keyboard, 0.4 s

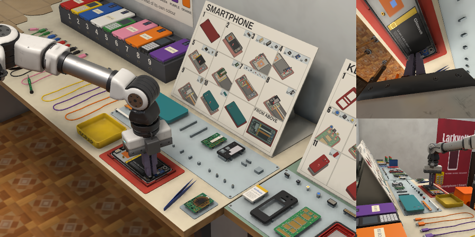R -112 924 1151, 1 100 0, 91 -1 41, 4. Camera 949, -3 56 83, 100 5 0

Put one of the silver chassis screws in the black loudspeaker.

> d4 s1 i1 e48 z2
